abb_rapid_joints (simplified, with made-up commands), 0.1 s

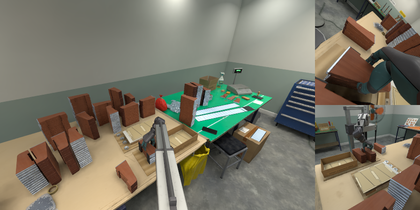R joints 41 83 238 33 -101 -117, 595 -360 114, 0 1 -100, 23 97 1, 60, tips 16 9 122, 24 84 123, 6 84 123, -9 30 75, -17 31 66. Torso joints 696. Base. Camera 19 106 904, 63 -62 -48, -70 -71 0
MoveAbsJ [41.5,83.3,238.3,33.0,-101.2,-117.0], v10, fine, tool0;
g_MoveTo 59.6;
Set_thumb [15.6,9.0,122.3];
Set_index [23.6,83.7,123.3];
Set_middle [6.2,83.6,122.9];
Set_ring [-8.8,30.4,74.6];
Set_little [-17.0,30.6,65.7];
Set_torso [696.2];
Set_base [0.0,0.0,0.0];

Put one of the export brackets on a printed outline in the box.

MoveAbsJ [41.5,83.4,238.9,33.0,-101.3,-116.9], v30, fine, tool0;
g_MoveTo 44.6;
Set_thumb [17.5,41.5,115.1];
Set_index [22.5,65.9,122.1];
Set_middle [6.0,65.8,118.9];
Set_ring [-8.8,29.4,70.6];
Set_little [-16.0,29.7,61.7];
